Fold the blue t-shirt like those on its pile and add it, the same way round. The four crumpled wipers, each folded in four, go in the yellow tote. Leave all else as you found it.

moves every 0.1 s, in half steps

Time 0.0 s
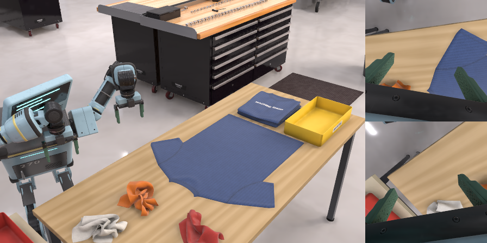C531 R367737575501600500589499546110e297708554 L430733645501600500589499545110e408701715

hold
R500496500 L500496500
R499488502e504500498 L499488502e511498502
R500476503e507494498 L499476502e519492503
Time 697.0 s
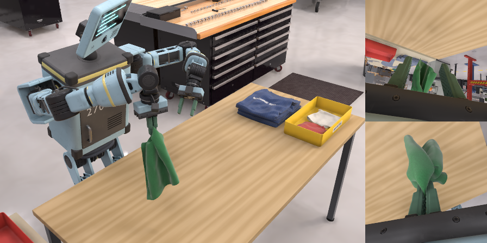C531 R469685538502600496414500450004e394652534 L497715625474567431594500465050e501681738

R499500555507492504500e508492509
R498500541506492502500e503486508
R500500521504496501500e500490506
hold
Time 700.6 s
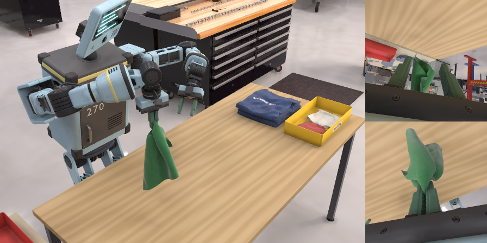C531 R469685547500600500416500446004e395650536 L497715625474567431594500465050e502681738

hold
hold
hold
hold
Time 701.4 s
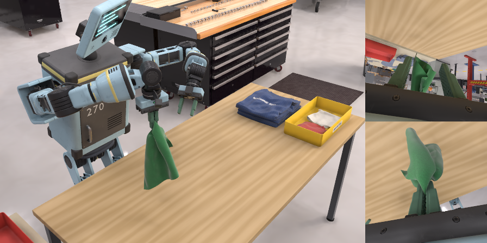C531 R469685547500600500416500446004e395650536 L497715625474567431594500465050e502681738

hold
hold
R500500500500494500500 L495498493496500502490
R500500500500488500500 L492494485492502503500
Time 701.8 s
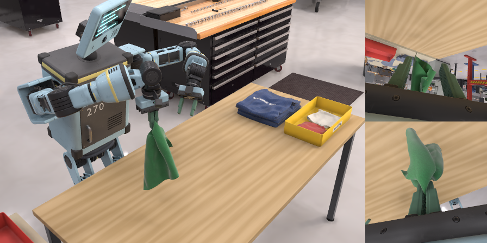C531 R469685547500600500417500444004e395651536 L497715624474566430594500465044e502681738

R500500500500480500500 L487492475489502504500
R500500500500476500500 L484490467486502507500
R500500500500474500500 L481488464483502507500
R500500500500474500500 L482488463483502507500
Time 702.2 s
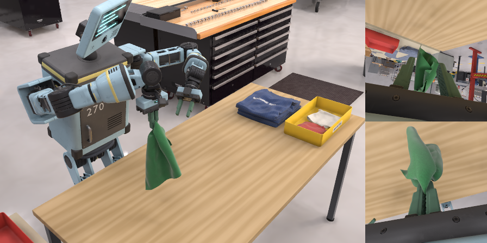C531 R469685547500600500427500431004e395651536 L494713618470558424593500463040e503682735

R500500500500472500500 L482490463483504507500
R500500500500474500500 L482490463483504507500
R500500500500474500500e497492503 L484492464483502507500
R500500500500474500500 L485492463483502507500
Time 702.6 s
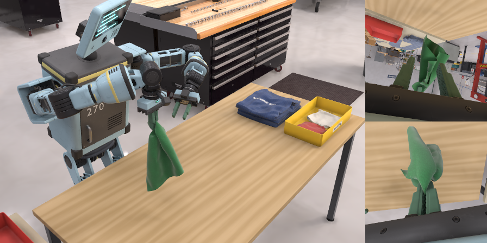C531 R469685547500600500442500418004e395651536 L490711610465547419592500461040e506684731

R500498500500474500500e495488503 L485494463483502507500
R500502500500474500500 L485496460483502507500
R500500500500476500500 L483494456482504508500
R500498500500478500500 L483494456479506508500
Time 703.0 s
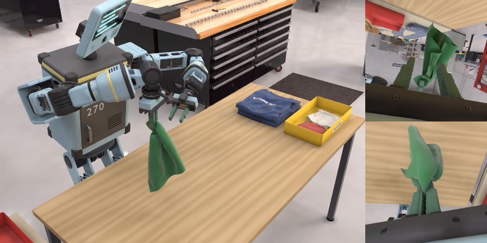C531 R469685547500600500459500409004e395650537 L486710601461535415591500459040e509688724

R501500498500480500500 L484496454481504510500
R500500500501480498500 L486496453481504510500
R500500500501480498500 L486496453481504510500
R500500500500480500500 L487498454482504508500
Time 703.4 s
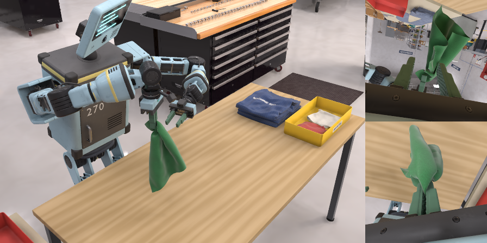C531 R469685547500600500473500404004e395650536 L483709591456519412590501455040e511697715

R500500500500482500500 L487498454482504508500
R500500500500482500500 L489498455482504508500
R500500500500484500500 L492500464486504507500
R500500500500490500500 L496500475490502505500
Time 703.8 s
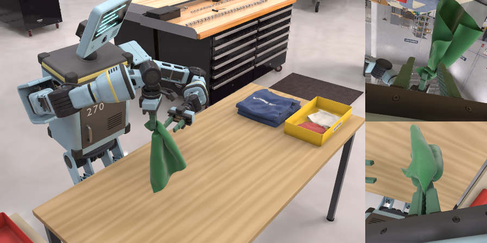C531 R469685547500600500486500401004e395651536 L481709582452506412588500452040e510708706

R500500500500494500500 L498500487495500503500
L498500496
hold
hold
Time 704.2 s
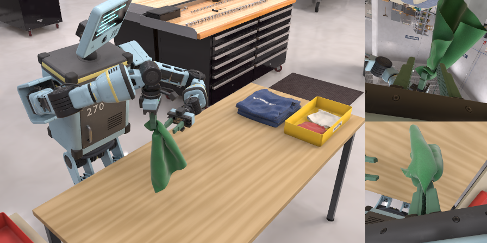C531 R469685547500600500489500401004e395651536 L480709580452504412588500452040e510710704

hold
hold
hold
hold
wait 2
